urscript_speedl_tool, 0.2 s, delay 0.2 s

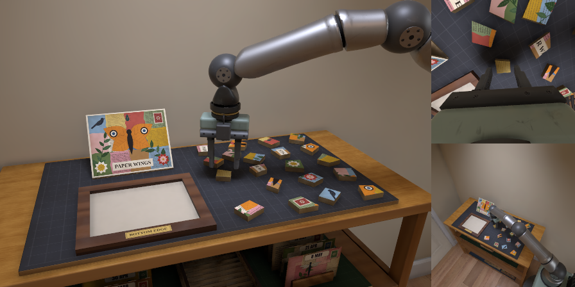R 26 394 793, 0 100 0, 99 0 -12, 49. Base. Camera 449, 1 40 92, 100 -1 0

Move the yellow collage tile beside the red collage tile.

speedl(in_tool([-0.001, 0.002, 0.021, 0.00, 0.00, 0.00]), a=5)
rq_move(141)
set_base([0.000, 0.000, 0.00])
